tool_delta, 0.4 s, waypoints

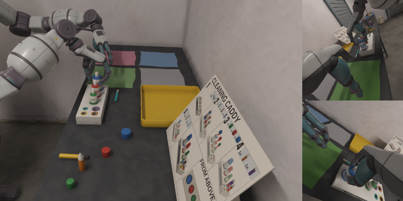R -226 511 978, 1 100 1, 100 -1 2, 41, tips 22 25 154, 30 87 155, 6 85 155. L -236 515 1189, 14 97 -22, -51 26 82, 119, tips 21 14 152, 30 -130 154, 6 -130 154. Base. Camera 611, 3 54 84, 100 -6 0

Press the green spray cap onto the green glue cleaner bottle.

R500500500500500500523t500491500i500513499m500514500 L500500500 B500500500
